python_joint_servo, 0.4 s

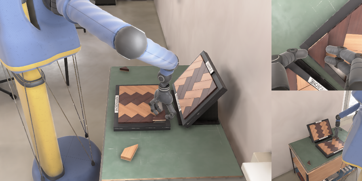R joints 83 93 -120 116 -56 -15 8, 392 -646 87, 0 0 -100, -18 98 0, 45, tips 0 -35 159, 15 32 160, -15 33 160. Torso joints 848. Base. Camera -470 -1571 1094, 49 67 -55, 81 -59 0
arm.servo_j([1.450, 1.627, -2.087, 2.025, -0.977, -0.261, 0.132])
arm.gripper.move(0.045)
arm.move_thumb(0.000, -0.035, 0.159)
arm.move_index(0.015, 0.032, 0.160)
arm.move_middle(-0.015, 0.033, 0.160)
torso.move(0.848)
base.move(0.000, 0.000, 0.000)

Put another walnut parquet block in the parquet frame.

arm.servo_j([1.434, 1.615, -2.096, 2.016, -0.950, -0.266, 0.130])
arm.gripper.move(0.030)
arm.move_thumb(0.000, -0.023, 0.154)
arm.move_index(0.015, 0.023, 0.157)
arm.move_middle(-0.015, 0.024, 0.157)
